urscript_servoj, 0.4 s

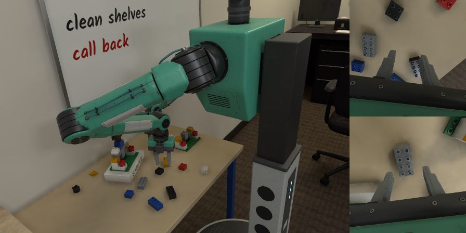R joints 64 16 -104 84 -114 68 -48, 519 -15 58, -1 0 -100, -83 -56 1, 54. L joints 64 41 -114 127 47 -72 35, 324 154 112, 1 0 -100, -88 -47 0, 44. Torso joints 773. Base. Camera -375 888 817, 58 -69 -43, -79 -62 -6
servoj([1.1165, 0.2763, -1.8201, 1.4618, -1.9873, 1.1785, -0.8373]) # right
rq_move(130) # right
servoj([1.1161, 0.7217, -1.9939, 2.2151, 0.8162, -1.2553, 0.6172]) # left
rq_move(154) # left
set_torso([0.773])
set_base([0.000, 0.000, 0.0000])

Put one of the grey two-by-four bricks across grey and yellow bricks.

servoj([1.1079, 0.2781, -1.8175, 1.4619, -2.0046, 1.1692, -0.7948]) # right
set_base([0.000, 0.000, -0.0003])
